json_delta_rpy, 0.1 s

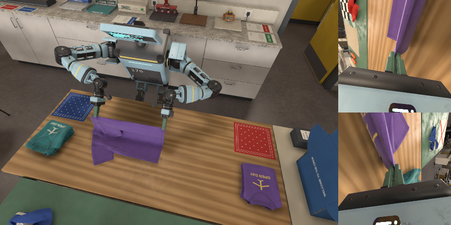R 556 -185 941, 67 -1 -74, 74 0 67, 4. L 553 261 941, 67 0 -74, -74 0 -67, 4. Base. Camera 1240 407 1865, -66 -11 -74, -21 98 4

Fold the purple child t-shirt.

{"right": {"position": {"x": -9.4, "y": 0.3, "z": -10.0}, "rotation": {"roll": 0.1, "pitch": 0.8, "yaw": 0.0}, "grip": 0.05}, "left": {"position": {"x": -9.7, "y": -0.2, "z": -9.7}, "rotation": {"roll": 0.1, "pitch": 0.8, "yaw": -0.1}, "grip": 0.05}}
